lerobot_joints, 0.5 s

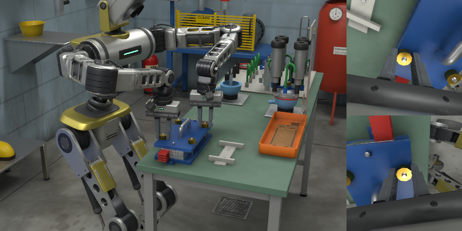R joints 96 29 -104 125 -92 78 162, 311 -67 57, 0 0 -100, -92 -40 0, 25. L joints 95 36 -104 117 89 -79 -161, 369 106 58, 0 0 -100, -88 -48 0, 25. Torso joints 328. Base. Camera 1244 -1232 708, -57 74 -36, 80 61 0
{"right_j1.pos": 95.6, "right_j2.pos": 28.9, "right_j3.pos": -104.2, "right_j4.pos": 124.8, "right_j5.pos": -92.5, "right_j6.pos": 77.7, "right_j7.pos": 162.1, "right_grip.pos": 23, "left_j1.pos": 94.9, "left_j2.pos": 35.9, "left_j3.pos": -103.5, "left_j4.pos": 116.6, "left_j5.pos": 88.8, "left_j6.pos": -78.7, "left_j7.pos": -161.2, "left_grip.pos": 22, "t1.pos": 327.6, "forward.pos": 0.0, "left.pos": 0.0, "turn_left.pos": 0.0}

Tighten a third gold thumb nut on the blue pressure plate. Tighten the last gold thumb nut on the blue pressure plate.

{"right_j1.pos": 95.5, "right_j2.pos": 28.8, "right_j3.pos": -104.3, "right_j4.pos": 124.8, "right_j5.pos": -92.5, "right_j6.pos": 77.8, "right_j7.pos": 117.8, "right_grip.pos": 36, "left_j1.pos": 94.5, "left_j2.pos": 36.0, "left_j3.pos": -103.0, "left_j4.pos": 116.6, "left_j5.pos": 88.6, "left_j6.pos": -79.0, "left_j7.pos": -116.8, "left_grip.pos": 36, "t1.pos": 327.9, "forward.pos": 0.0, "left.pos": 0.0, "turn_left.pos": 0.0}
